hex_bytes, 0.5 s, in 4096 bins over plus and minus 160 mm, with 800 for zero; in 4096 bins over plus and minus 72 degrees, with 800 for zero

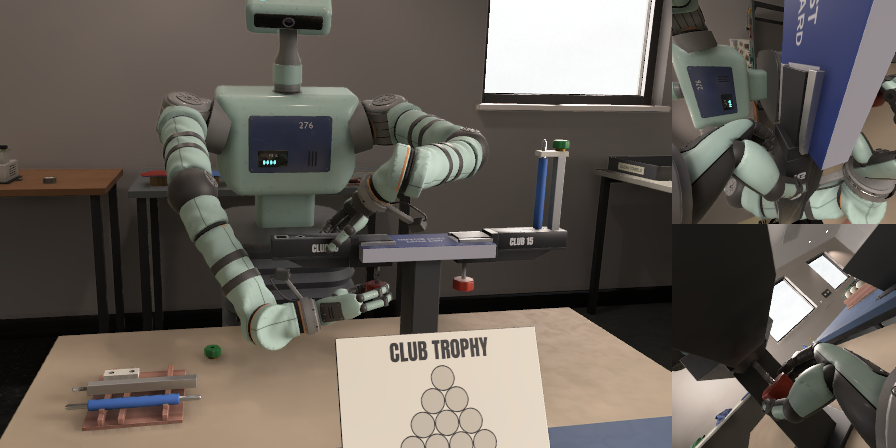R 76 363 1097, 69 -14 71, 70 -14 -70, 33, tips 13 17 104, 17 63 105, 3 62 105. L -8 278 1086, -65 75 -12, 18 0 -98, 34, tips 12 -13 105, 16 -59 105, 4 -60 105. Base. Camera 498, 0 22 98, 100 -2 0

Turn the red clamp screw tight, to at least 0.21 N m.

8117D981D34D75D7507967FF77680A8018718088008618087FB7FE803800800800C31800800800800800800800800800800800800
